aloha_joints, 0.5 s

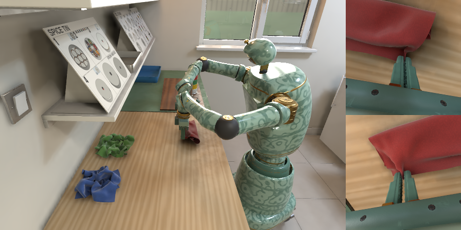R joints 120 14 -108 87 -104 90 -137, 562 -37 29, 0 0 -100, 0 100 0, 6. L joints 107 33 -89 97 124 -109 99, 563 143 33, 0 -1 -100, 0 100 -1, 2. Torso joints 152. Base. Camera 615 1111 676, 0 -88 -47, -100 -1 2
[1.869, 0.584, -1.559, 1.695, 2.170, -1.907, 1.726, 0.02, 2.096, 0.247, -1.881, 1.520, -1.818, 1.578, -2.397, 0.06, 0.152, 0.000, 0.000, 0.000]

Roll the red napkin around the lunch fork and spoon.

[1.862, 0.578, -1.557, 1.679, 2.162, -1.903, 1.715, 0.05, 2.089, 0.240, -1.885, 1.500, -1.817, 1.574, -2.408, 0.05, 0.152, 0.000, 0.000, 0.000]
